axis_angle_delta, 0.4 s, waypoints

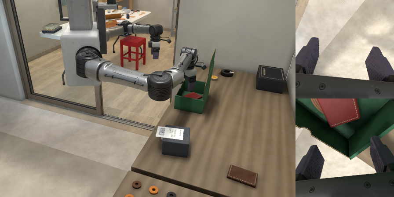R 544 -172 130, 1 0 -100, 42 -91 0, 82. L 439 299 133, 0 1 -100, 0 -100 -1, 82. Base. Camera 184 -1380 739, 11 86 -49, 99 -11 3

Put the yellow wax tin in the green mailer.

right position: 0.1 0.0 0.0
left position: 0.0 0.0 0.0
base: 3.7 6.9 -12.8
